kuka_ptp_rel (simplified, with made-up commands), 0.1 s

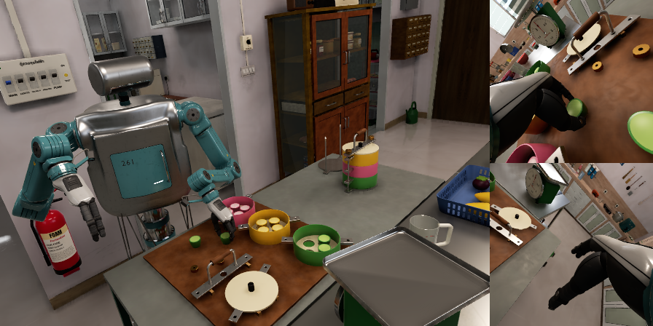R joints 66 19 -29 100 40 -104 20, 561 -141 301, 0 0 -100, 94 35 0, 96, tips 15 -12 123, 21 106 124, 4 106 125. L joints 10 24 -29 125 -10 -98 61, 410 228 40, 0 0 -100, -87 -50 0, 26, tips 16 -18 124, 15 -74 125, 7 -44 74. Torso joints 325. Base. Camera 1363 28 714, -88 28 -38, 35 93 -11

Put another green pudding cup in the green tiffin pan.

L: GRIP(20.1)
